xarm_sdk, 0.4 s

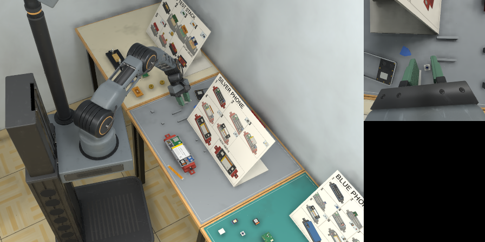R 501 277 46, 25 -51 -82, -89 -45 1, 30. Base. Camera 83 -931 1560, 20 57 -80, 97 -25 6
arm.set_servo_cartesian([500.5, 276.6, 46.2, 179.6, -34.7, -63.0])
arm.set_gripper_position(268)
base.move(0.0, 0.0, 0.0)

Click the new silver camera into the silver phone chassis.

arm.set_servo_cartesian([499.6, 275.4, 26.8, 179.6, -34.7, -63.4])
arm.set_gripper_position(205)
